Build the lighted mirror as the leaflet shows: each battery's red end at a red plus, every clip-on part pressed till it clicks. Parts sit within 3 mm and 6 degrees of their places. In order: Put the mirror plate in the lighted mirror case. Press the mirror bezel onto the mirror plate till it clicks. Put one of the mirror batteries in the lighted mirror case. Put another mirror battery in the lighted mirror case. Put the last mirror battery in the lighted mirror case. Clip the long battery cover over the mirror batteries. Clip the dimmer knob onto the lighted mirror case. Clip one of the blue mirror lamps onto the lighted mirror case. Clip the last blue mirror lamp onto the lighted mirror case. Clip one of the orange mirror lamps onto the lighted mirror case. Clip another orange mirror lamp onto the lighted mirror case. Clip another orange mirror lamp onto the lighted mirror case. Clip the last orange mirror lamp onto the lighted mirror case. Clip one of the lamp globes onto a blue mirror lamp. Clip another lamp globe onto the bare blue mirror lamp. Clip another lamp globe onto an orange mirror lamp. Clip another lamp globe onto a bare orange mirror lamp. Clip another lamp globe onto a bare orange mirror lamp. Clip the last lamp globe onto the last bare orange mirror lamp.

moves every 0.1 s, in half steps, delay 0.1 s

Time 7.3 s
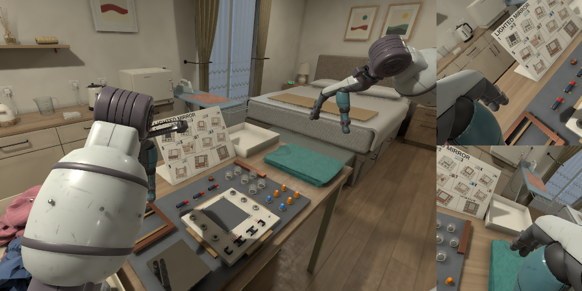C526 R601560432500600500464500593119t521486652i530630654m506630655e718546409 L455583370500600500536500407119t522514652i530370654m506370654e458599257

hold
R500496500e496508505 L500496500
R501484498e488516511 L500484500e502488501
R501472498e480516515 L500470500e502476501
R500458500e479506513 L501458498e502466501
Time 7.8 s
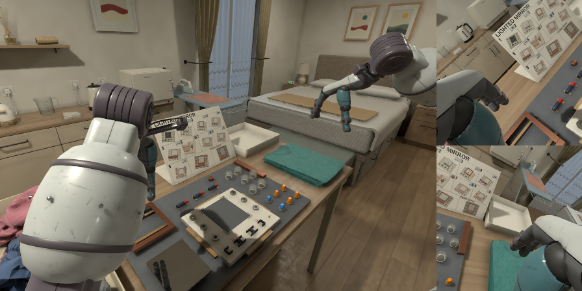C526 R601558432500600500464500593119t521486652i530630654m506630655e717548410 L455580370500600500536500407119t522514652i530370654m506370654e458598258

R500450500e474496512 L501448498e502462507
R500438497503500500500e474488510 L498438499502500501500e501456511
R500448497e479484506 L500448500e502460507
R500458500e485480503 L500458500e503462503
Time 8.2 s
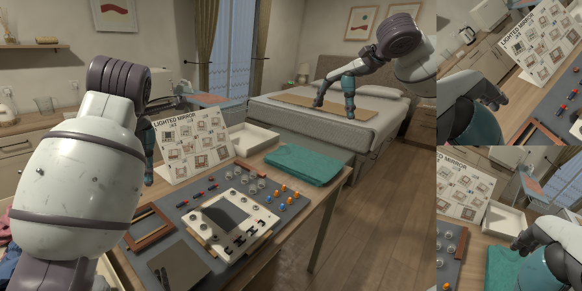C526 R601548432500600501464499593119t521486652i530630654m506630655e712547412 L455570369499600500536500407119t522514652i530370654m506370654e459590259

R500456503e486476501 L500456500e503458503
R500454500e486474501 L500452500e503456503
R498454499e487472500 L501454498e503456500
R501454498e487472500 L501454498e503456500
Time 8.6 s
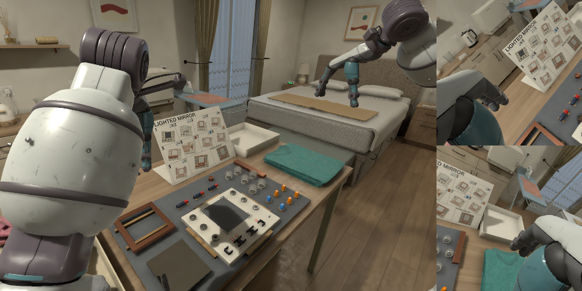C526 R601537432500600501464499593119t521486652i530630654m506630655e709543413 L455559369499600500536501407119t522514652i530370654m506370654e459581260

R500456500e488472498 L500456500e503456500
R500456500e488474498 L500456500e504458501
R500456500e487474497 L500454500e504456501
R500456500e487476497 L499456502e506456499
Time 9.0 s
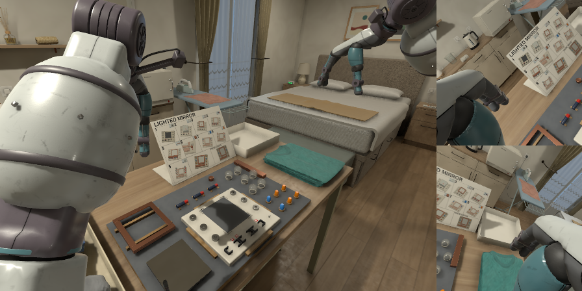C526 R601527432500600501464499593119t521486652i530630654m506630655e707537413 L455550369499600500536501407119t522514652i530370654m506370654e460572260

R499466502e488480495 L499464502e507456495
R497478503498500499500e489488494 L500478503e506462489
R497494503e486508499 L500492503498500499500
R499504504e487520503 L499504502
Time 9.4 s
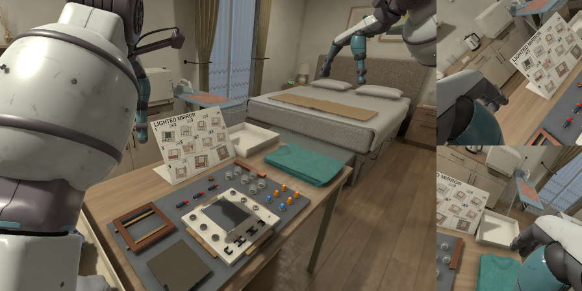C526 R601521432500600500464500593119t521486652i530630654m506630655e704532412 L455543369499600500536500407119t522514652i530370654m506370654e461563259

hold
hold
hold
hold
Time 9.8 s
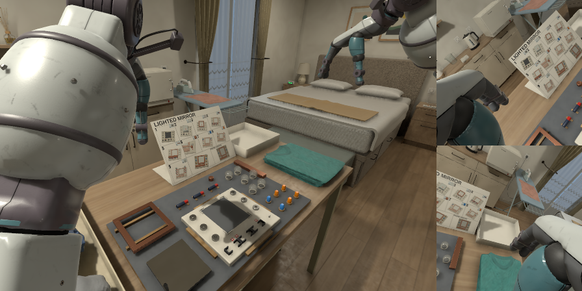C526 R601522433500600500464500593119t521486652i530630654m506630655e702535412 L455544370500600499536500407119t522514652i530370654m506370654e461563259

B500500504
B501499516
B502497533
B503496549
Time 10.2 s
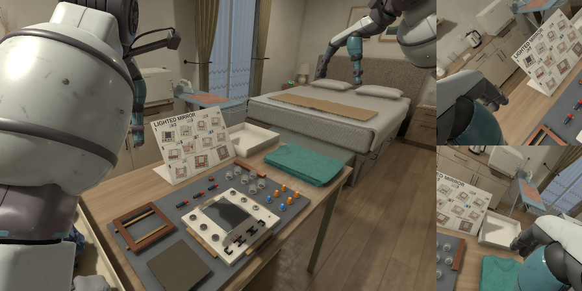C526 R596521432500600500461500592119t521486652i530630654m506630655e700535413 L453544365500600499539500408119t522514652i530370654m506370654e461563257

B503495561
R499498496500500500500 B504495568
B504494570
B504495567
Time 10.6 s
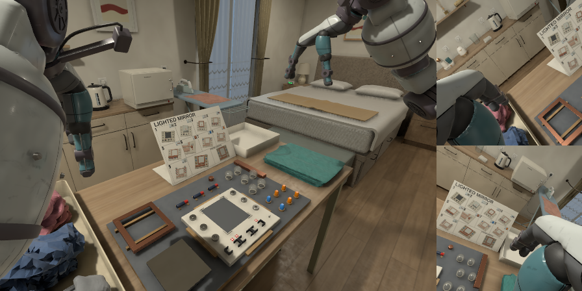C526 R567521424500600500446500584119t521486652i530630654m506630655e675535424 L438544332500600500555500416119t522514652i530370654m506370654e466562230

R501500502 B503495559
B503496546
B502497530
B501499513
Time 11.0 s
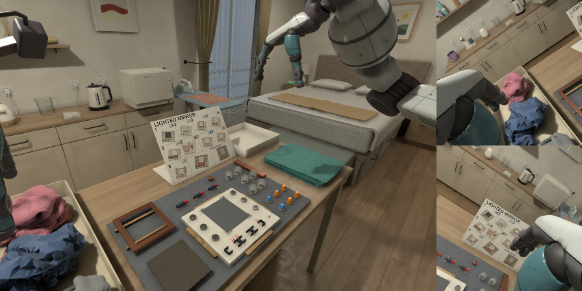C526 R543521413500600500433500574119t521486652i530630654m506630655e647535431 L430544302500600500567500426119t522514652i530370654m506370654e475563203

L502500504
hold
hold
hold
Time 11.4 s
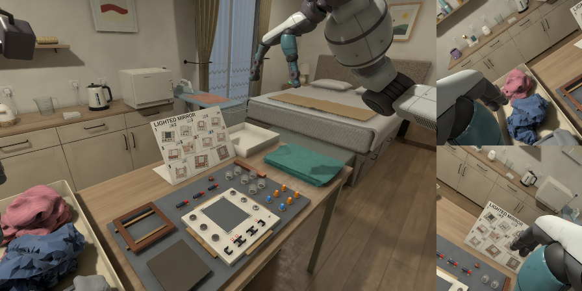C526 R542521413500600500432500573119t521486652i530630654m506630655e644535431 L430544301500600500568500427119t522514652i530370654m506370654e476563200

hold
Lt500501500i500498500
Lt500509496i500490495m500494497
Lt498518491i500480488m500486491
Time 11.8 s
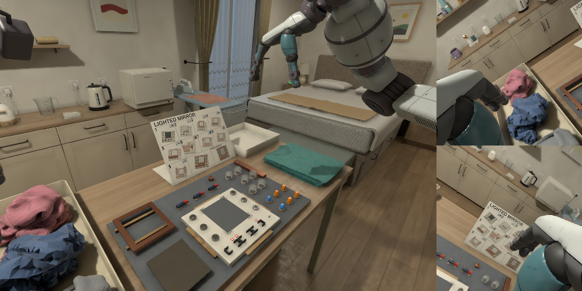C526 R542521413500600500432500573119t521486652i530630654m506630655e644535431 L430544300500600500568500427119t522514652i530370653m506370654e476563200

Lt504527482i500474481m500475483
L500500500t501522484i500478481m500475481
Lt497513487m500485486
Lt497508492i500495493m500493492
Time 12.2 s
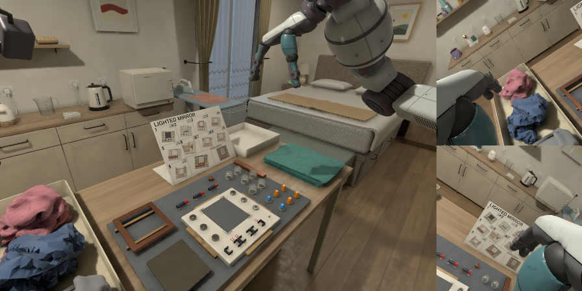C526 R542521413500600500432500573119t521486652i530630654m506630655e644535431 L430544301500600500568500427119t524540637i530343634m506343636e476563200

Lt499502497m500498497
Lt501501498i500500499
hold
R501502502 L501502502t500499500i500501502m500501502
R507518505500498500500e525500504 L509518509t500495504i500505505m500505505
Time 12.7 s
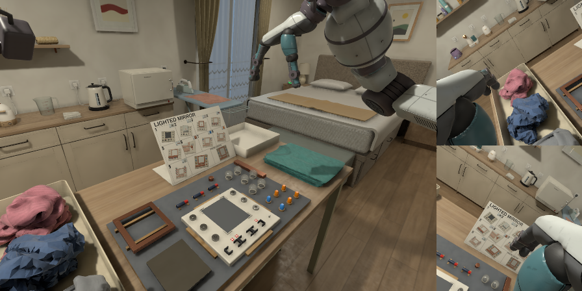C526 R542521413500600500432500573119t521486652i530630654m506630655e644535431 L430544301500600500568500427119t521545630i530341630m506340631e476563200

R516540509500496500500e554498507 L522540520t500492508i500508508m500508508
R526566515500492500500e587498509 L536564533t500489510i500510509m500510509
R537582521500488500500e598518508 L546578543t500494505i500503502m500502501
R541596525498488501500e593544504 L551592547t500500499i500501500m500501500
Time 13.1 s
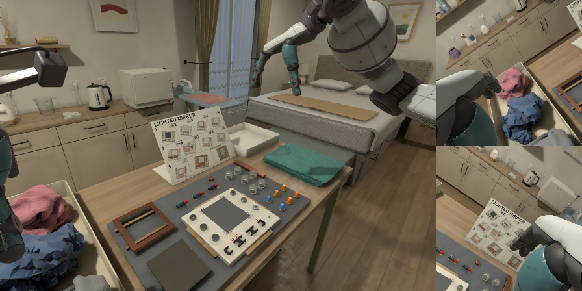C526 R544527414500600501431500572119t521486652i530630654m506630655e654534433 L433550303500600500568500427119t521539635i530346636m506346637e478566199

R539600526498488501500e589556500 L550592550t500499501i500502502m500503502
R538600525498488501500 L549592548t500498502
R538600523500488500500 L549594548501500502500
R539596522500488500500 L548592547t500497502i500503501m500501500
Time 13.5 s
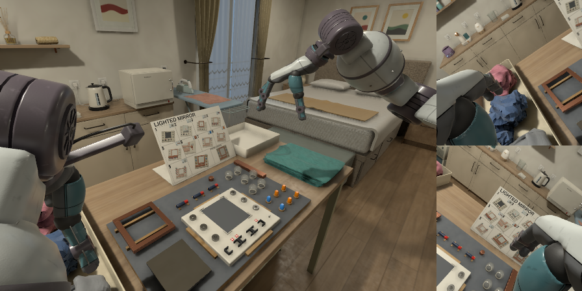C526 R552547419501600501424500565119t521486652i530630654m506630655e672545433 L443568313500600500568500427119t521535639i530350640m506350640e480574199

R540598524500488500500 L551592547t500489506i500509504m500505501
R540598524498488501500e587532480 L551592547502500499500t500501499i500500501m500500501
R538598525498488501500 L551592547t500502499i500499500m500499500
R538598525500488500500 L549594548t500506497i500495498m500497500
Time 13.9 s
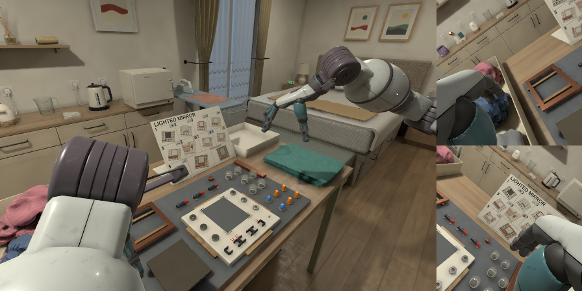C526 R561570424501600501418500557119t521486652i530630654m506630655e689554430 L455590324499600500568501427119t521526644i530357644m506354643e483584202

R539600522500488500500 L549594548
R538598525500488500500 L549592548
R538594523498488501500 L551592547501500502500
R531576519498490501500 L551592547
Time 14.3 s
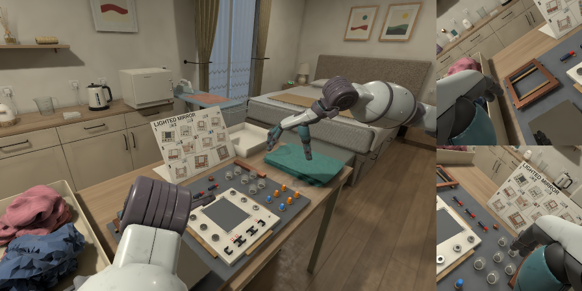C526 R570591429501600501413500550119t521486652i530630654m506630655e704559424 L465610334499600501569501427119t521532641i530352642m506351643e487596208

R523556513500494500500 L550590546
R511528508 L539572538
R503510501 L529554528
R500500500 L515530515
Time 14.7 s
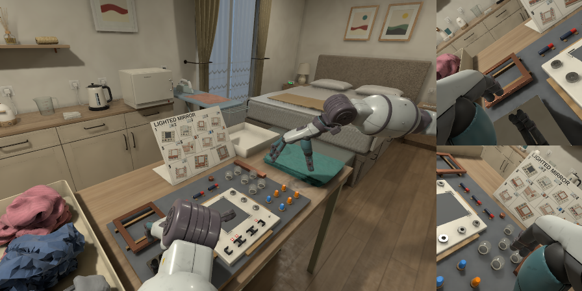C526 R575603432501600501411501545119t521486652i530630654m506630655e712561421 L475628344499600501569501427119t521532641i530352642m506351643e492607214

hold
hold
hold
L500512500t500498500i500502501m500502501
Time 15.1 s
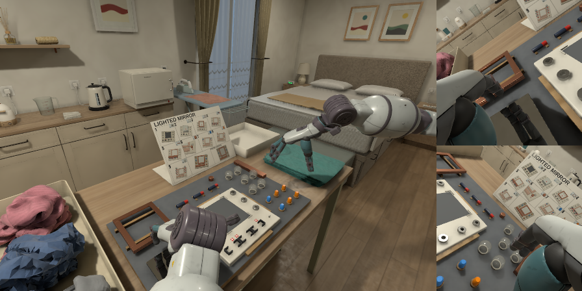C526 R575603432501600501411501545119t521486652i530630654m506630655e712561421 L477632346498600501569502427119t521532641i530352642m506351643e494610216

L497522499t500494503i500506504m500505504
L497528499m500505504
L497524499t500495503i500505504m500505504
Lt500498501i500504503m500506503
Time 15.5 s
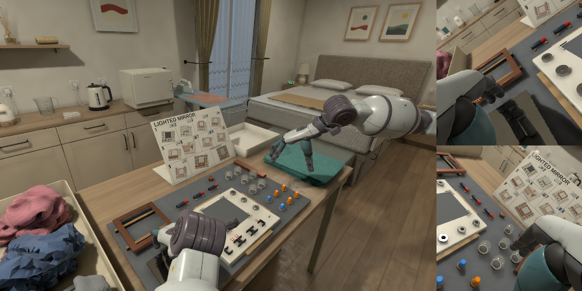C526 R575604432501600501411501545119t521486652i530630654m506630655e712561421 L477635345499600501569502427119t521529643i530355644m506354645e495611215

L500504500i500505503m500506503
L500500500t500499501i500506504m500505504
Lt500497502i500505503m500504503
Li500505503m500504503
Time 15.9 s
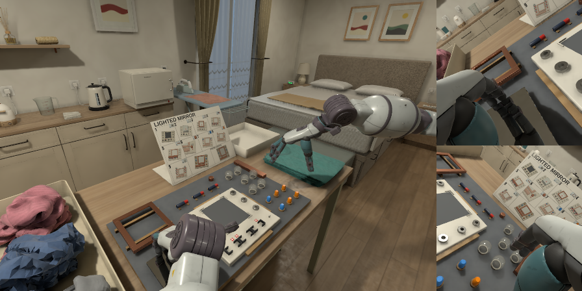C526 R575603432501600501411501545119t521486652i530630654m506630655e712561421 L477637345498600501569502427119t521525645i530361648m506361649e495611214

Lt500497502i500499499m500506503
Lt500499501m500506503
Lt500497501i500504502m500501500
Lt500491503i500509504m500503500
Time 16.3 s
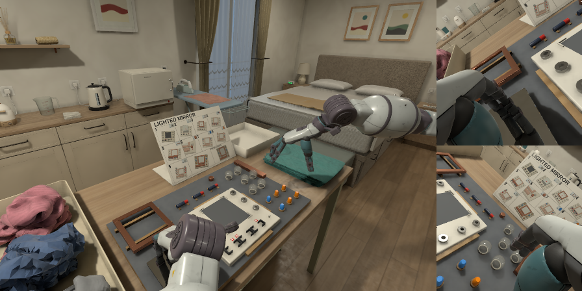C526 R575603432501600501411501545119t521486652i530630654m506630655e712561421 L476637345498600501569502427119t521523647i530363649m506365653e495611214

Lt500484504i500513505m500505500
Lt500484504i500512503m500507500
Lt500483504i500514504m500509501
Lt500485504i500515505m500510502
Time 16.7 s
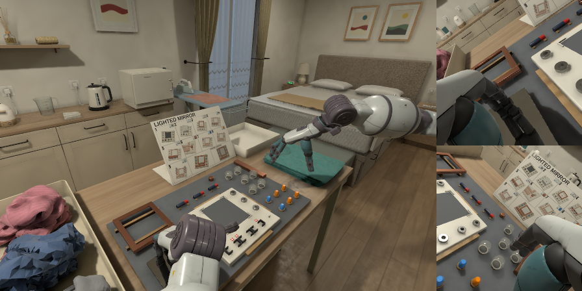C526 R575603432501600501411501545119t521486652i530630654m506630655e712561421 L477637345498600501569502427119t522520648i530364651m506365652e495611214

hold
hold
Ri499500500m500492500
Ri496500500m500468494
Ri493500499m501438471
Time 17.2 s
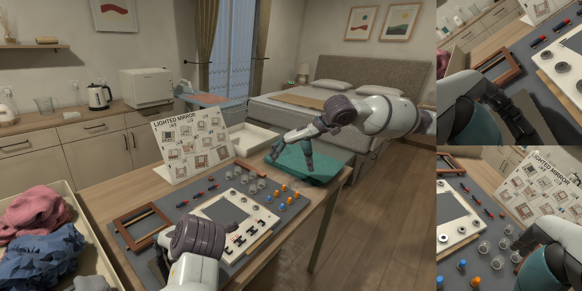C526 R575603432501600501411501545119t521486652i530630654m506629654e712561421 L477637345499600501569502427119t522520648i530365651m506365653e495611214

Ri493500499m502436445
hold
hold
Rm501497491
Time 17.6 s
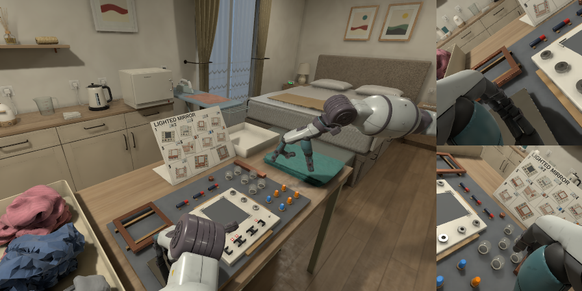C526 R575603432501600501411501545087t521486652i522629653m508557606e712561421 L477637345499600501569502427119t522520649i530365651m506365653e495611214

Rm501499493 Lt498485503
hold
hold
Rt500503501i500490502 L500482500
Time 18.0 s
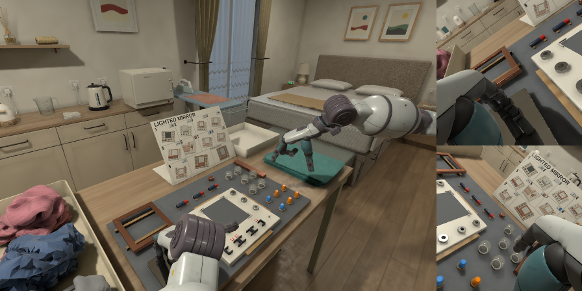C526 R575603432501600501411501545085t521486652i522629653m509554594e712561421 L477637345499600501569502427119t522520649i530365651m506365653e495611214

Rt500507501i500486502 L504462507e484486513
Rt500510501i500485501 L518458533
Rt500511500i500488500 L538468561499500503500
Rt500510500i500495500 L554482582497500504500
